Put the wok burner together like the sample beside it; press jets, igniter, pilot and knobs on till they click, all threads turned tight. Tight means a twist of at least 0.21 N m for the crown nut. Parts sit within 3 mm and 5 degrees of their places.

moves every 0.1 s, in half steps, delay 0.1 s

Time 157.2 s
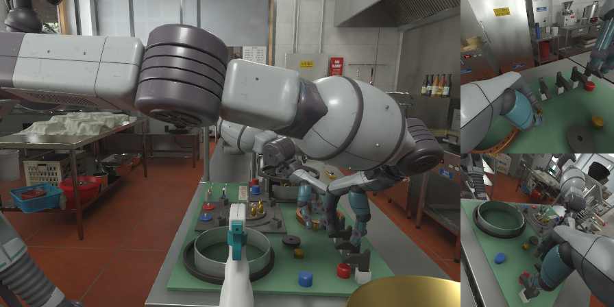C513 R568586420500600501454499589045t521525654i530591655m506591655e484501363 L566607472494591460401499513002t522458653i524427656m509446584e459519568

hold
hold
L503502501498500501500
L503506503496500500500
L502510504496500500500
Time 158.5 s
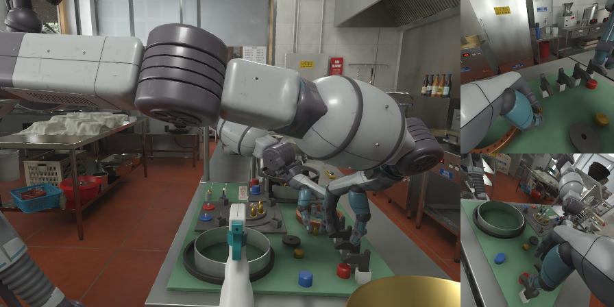C513 R568586420500600501454499589045t521525654i530591655m506591655e484501363 L566611473494590458401500513002t522458653i524427656m509446584e459522568

hold
hold
hold
hold
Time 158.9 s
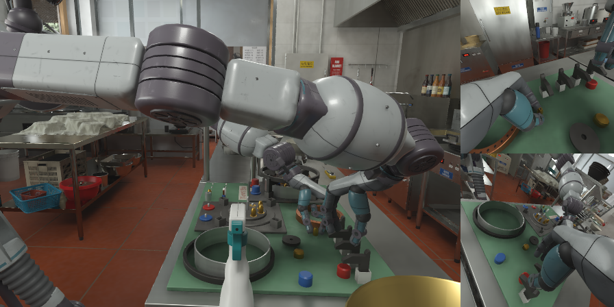C513 R568586420500600501454499589045t521525654i530591655m506591655e484501363 L566610473494590458401500514002t522458653i524427656m509446584e459522568

L500502500t501497499i500503499m500500501
Lt500499500i500501500m500500501
Lt500501500i500499500m500500499
Lm500500499
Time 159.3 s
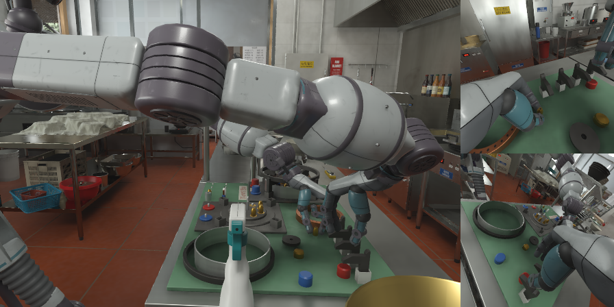C513 R568586420500600501454499589045t521525654i530591655m506591655e484501363 L566611473494590458401500513002t522459653i524427656m509446585e459522568

L497500499t500501500i500499500
Lt500501500i500499500
L498496501t500504500i500496500
L500490500t500507500i499491499m500500503
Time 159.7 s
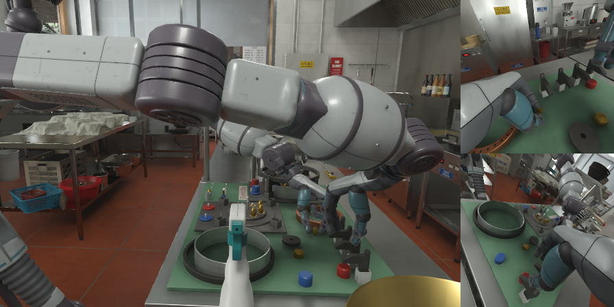C513 R568586420500600501454499589045t521525654i530591655m506591655e484501363 L566611473494590458401500513004t522460653i524425656m509446584e459522568

L500480500t500510500i499490499m500499504
L500478500t500507500m500499505
L500482500t500503500i499497500m500499504
L500488500
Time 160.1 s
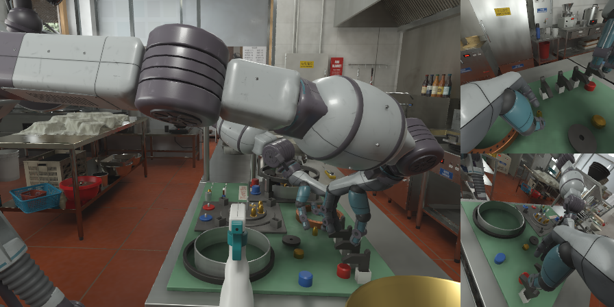C513 R568586420500600501454499589045t521525654i530591655m506591655e484501363 L566607473494590458401500513018t522469653i523416655m509445588e459521569

Lm500500502
L500498500m500500502
hold
Lm500501502
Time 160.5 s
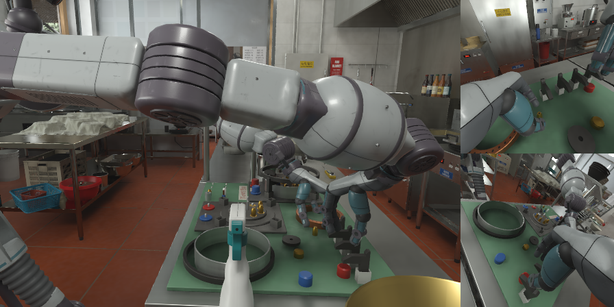C513 R568586420500600501454499589045t521525654i530591655m506591655e484501363 L566606473494590458401500513019t522469653i523415655m509445591e458520569

hold
hold
L500498500
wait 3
L498492496514496498500t500499500i500501500
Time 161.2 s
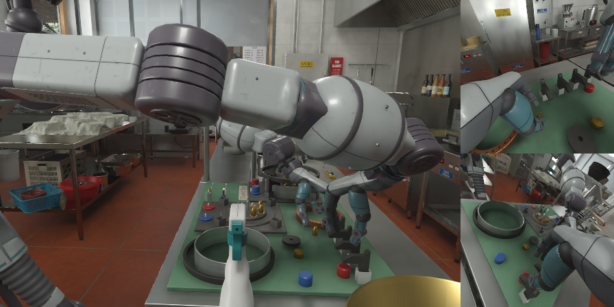C513 R568586420500600501454499589045t521525654i530591655m506591655e484501363 L566605473494590458401500513018t522469653i523415655m509446593e458520569

L497482493528494495500
L499478487540492492500e527458471
L497486488546488492500e533460458
L500494489544488492500
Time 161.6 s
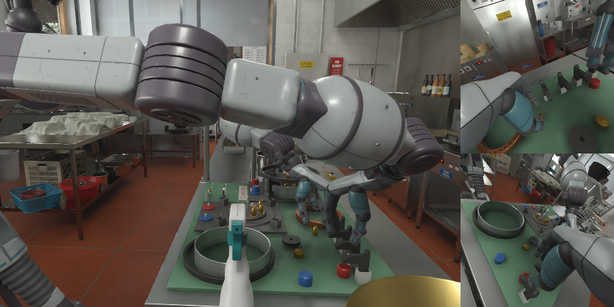C513 R568586421500600501454499589045t521525654i530591655m506591655e484501363 L565603473499597478400501509017t522468653i523416655m509446593e461515567

L502500490536492494500
L502506495523496497500
hold
L500500500
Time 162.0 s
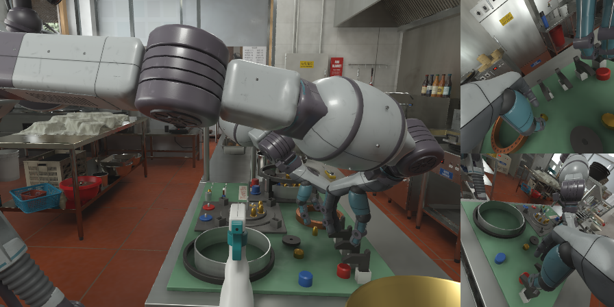C513 R568586420500600501454499589045t521525654i530591655m506591655e484502363 L566603472504600499400504504017t522468653i523416655m509446593e467511559

hold
hold
L500500500
L500510500t499496500i500504500
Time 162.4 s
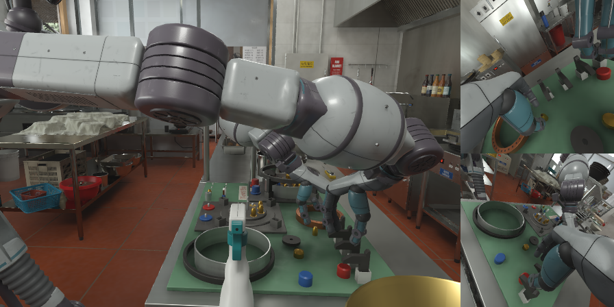C513 R568586420500600501454499589045t521525654i530591655m506591655e484501363 L566603472504600499400504504017t522468653i523416655m509446593e467511558

L497526499t499495500i500506500
L496536500t500495500i501506500
L498530501t500495500i501506500e502512495
L500518500t500495500i501506500
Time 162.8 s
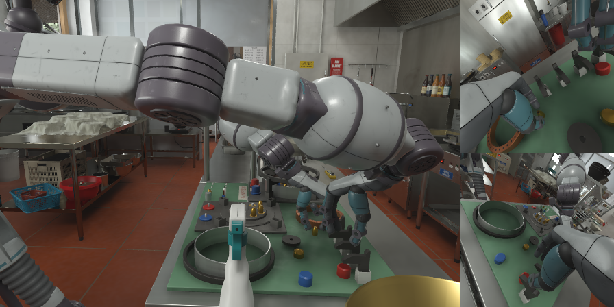C513 R568586420500600501454499589045t521525654i530591655m506591655e484501363 L565608472504600499400504504009t521463653i523421655m509446593e467513557

L500508500t500495500i501506500
Lt500495500i501506500
L500500500t500499499i500502499
Lt500494498i500506498m500500499
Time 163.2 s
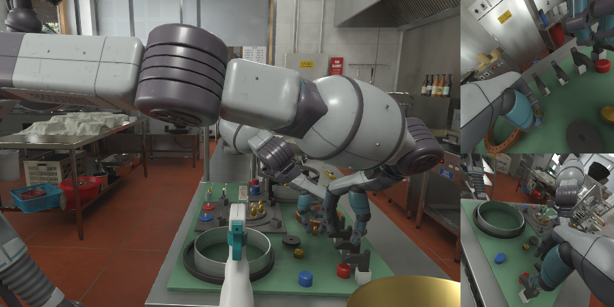C513 R568586420500600501454499589045t521525654i530591655m506591655e484501363 L565609472504600499400504504003t521460654i524427656m509446593e467514557

Lt501489496i501510496m500501496
Lt501487496i502513496
Lm500500496
Lm500500496
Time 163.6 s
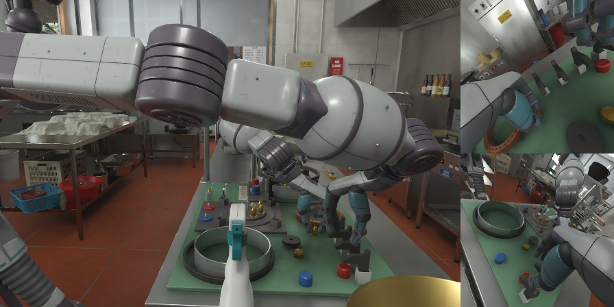C513 R568586420500600501454499589045t521525654i530591655m506591655e484501363 L565610472504600499400504504001t521458653i524427655m509447589e467514557

L500498500m500500496
L500496500m500500496
L500482500502498499500
L499458503500496500500m500500496
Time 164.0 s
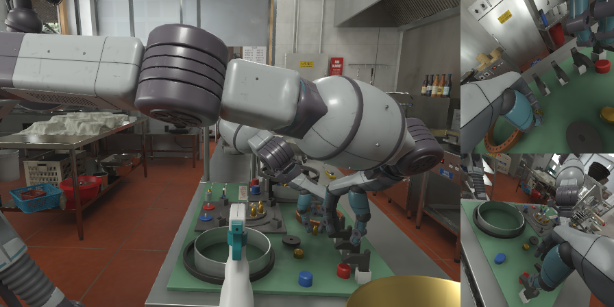C513 R568586420500600501454499589045t521525654i530591655m506591655e484501363 L565609472504600499400504504001t521458653i524428655m509446584e467514557

L486436512500492500500e492464523
L465422532501486502500m500500496e483452542
L445432551501480502500e471456560
L425460570499474503500t502488497m500499498e460474571
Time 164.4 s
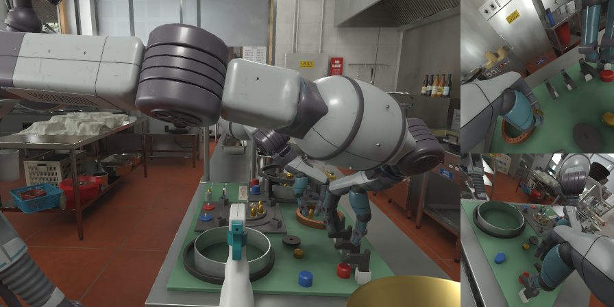C513 R568586420500600501454499589045t521525654i530591655m506591655e484501363 L561595476504600500400504496001t521458653i524428655m509446580e465507562

L414484579500470504500e451486575
L412494584500468504500e447492572
L410500585500470504500e446494568
L407504584500470506500e443498567
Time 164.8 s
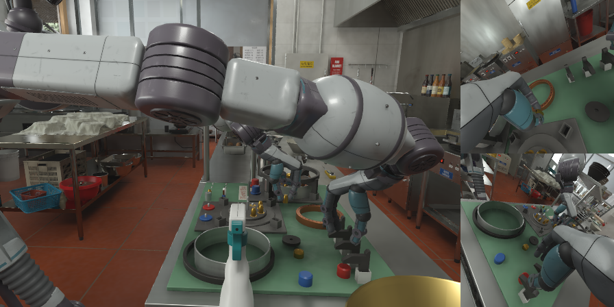C513 R568586421500600501454499589045t521525654i530591655m506591655e484501363 L543591493503600500403503474001t521458653i524428655m509445579e455503578

L411506582500472504500e441500561
L416514578502476504500e441504557
L433526563502482504500e453508543
L457538537502488504500e474516522
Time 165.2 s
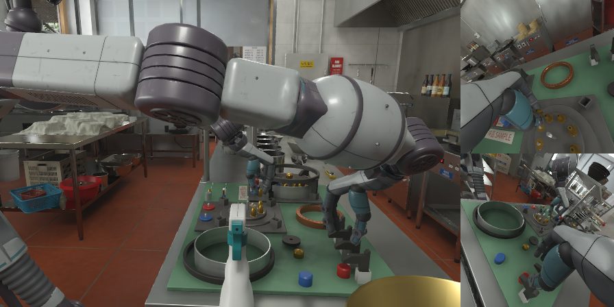C513 R568586420500600501454499589045t521525654i530591655m506591655e484501363 L525593510501600500410501457001t521458653i524428655m509445579e442503592

L483534516e492514506
L495520504
hold
hold
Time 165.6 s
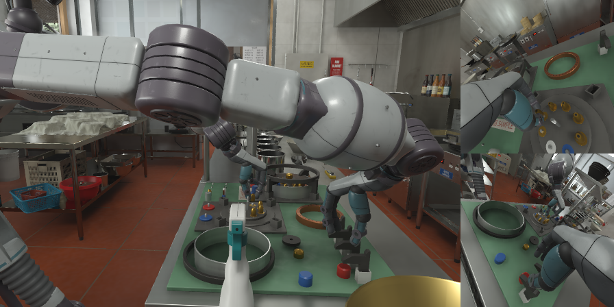C513 R568586420500600501454499589045t521525654i530591655m506591655e484501363 L521599513500600500411500454001t521458653i524428655m509445579e439506594

hold
hold
L500504500503498497500
L499506498502498495500
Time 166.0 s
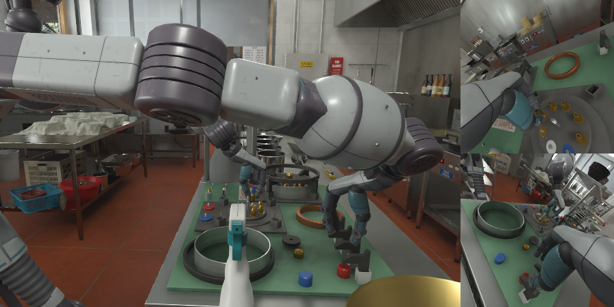C513 R568586421500600501454499589045t521525654i530591655m506591655e484501363 L521598514500600500411500454001t521458653i524428655m509445579e439506594

L499510498
L500510500
L500512500
L500512500
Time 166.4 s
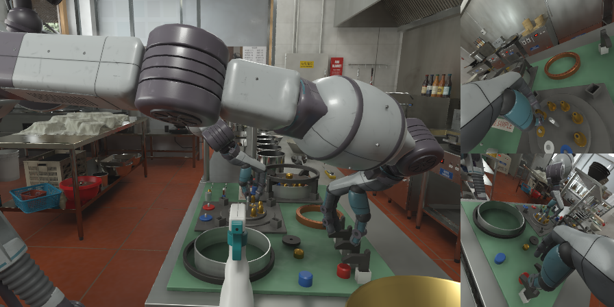C513 R568586420500600501454499589045t521525654i530591655m506591655e484501363 L521600513502600501412503453001t521458653i524428655m509445579e439508594

L500512500
L500510500
L500506500
L500500500
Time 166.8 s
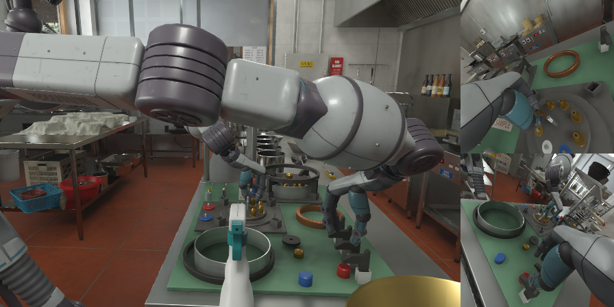C513 R568586420500600501454499589045t521525654i530591655m506591655e484501363 L521602513502600501412503453001t521458653i524428655m509445579e439509593

hold
hold
hold
hold
hold
